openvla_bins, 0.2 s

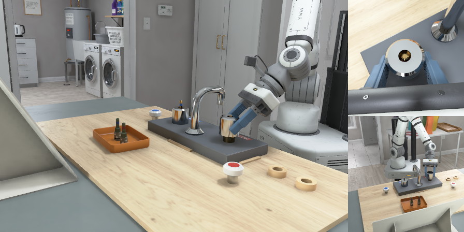R 144 24 839, -71 70 4, -20 -26 94, 50. Camera 1117, 3 -97 -26

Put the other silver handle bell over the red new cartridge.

128 139 131 128 128 128 94
